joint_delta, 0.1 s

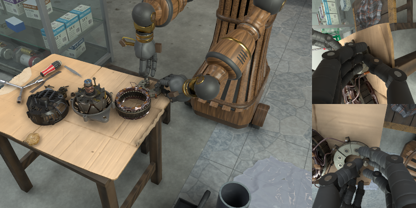R joints 9 -7 94 -7 -102 165, 494 -194 557, 0 0 -100, -97 -25 0, 8, tips 0 -10 145, 23 0 145, 0 15 147, -23 3 145. L joints 36 -14 26 45 -81 -117, 513 -112 526, -30 -79 -54, 20 50 -84, 0, tips 0 7 144, 23 -4 146, 0 -7 147, -23 -8 147. Torso joints 582. Camera 1271 288 1242, -64 -37 -68, -48 88 -2

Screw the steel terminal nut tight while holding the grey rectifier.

R500500500500500500506t500496500i500504500m500504501r500504500 L502500496500502500500t500498499i500500501m500503499r500505498
